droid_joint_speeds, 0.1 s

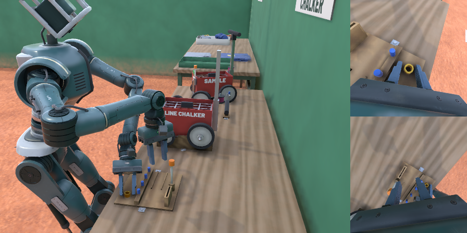R joints 77 68 -79 112 -100 91 104, 426 -330 942, 6 -6 -100, -87 -50 -2, 38. L joints 69 -13 -120 75 -126 18 26, 308 -268 764, 1 -71 -71, -100 -1 0, 35. Torso joints 400. Base. Camera 419 -1205 1459, 7 92 -38, 100 -7 0

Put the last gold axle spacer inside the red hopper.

[0.00, 0.00, 0.00, 0.00, 0.00, 0.00, 0.00, 0.66, 0.01, 0.01, 0.00, 0.01, 0.01, -0.01, -0.01, 1.00, 0.000, 0.000, 0.000, 0.00]
